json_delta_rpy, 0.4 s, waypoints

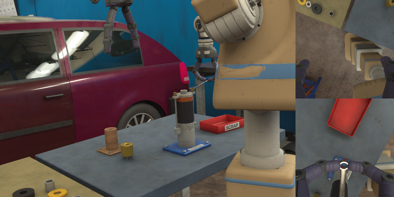R 275 -391 226, 0 0 -100, -99 14 0, 10, tips 0 -15 129, 0 12 130. L 301 239 426, 0 0 -100, 0 -100 0, 126, tips 0 75 146, 0 -74 147. Base. Camera -158 1050 470, 43 -88 -19, -90 -43 -7

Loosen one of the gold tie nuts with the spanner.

{"right": {"position": {"x": -1.1, "y": 5.7, "z": -0.6}, "rotation": {"roll": 0.1, "pitch": 0.0, "yaw": 0.1}, "grip": 0.00, "thumb": {"thumb_x": 0.0, "thumb_y": 16.7, "thumb_z": -11.5}, "index": {"index_x": 0.0, "index_y": -25.9, "index_z": -19.5}}, "left": {"position": {"x": 0.1, "y": 0.2, "z": 0.0}, "rotation": {"roll": -0.1, "pitch": -0.1, "yaw": 0.0}}, "base": {"forward": 0.2, "left": -0.1, "turn_left": 0.0}}
